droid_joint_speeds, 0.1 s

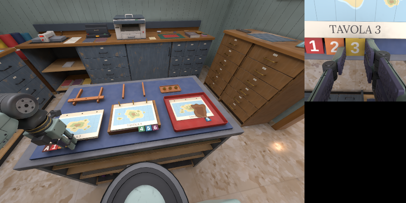R joints -113 100 78 119 75 96 -8, 476 324 905, 0 0 -100, 1 -100 0, 29. Torso joints 618. Base. Camera 236 -13 1350, 70 -11 -71, -16 -99 0

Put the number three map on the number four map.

[0.00, 0.13, -0.20, -0.07, -0.20, 0.12, 0.00, 0.83, -0.001, 0.000, 0.000, 0.00]
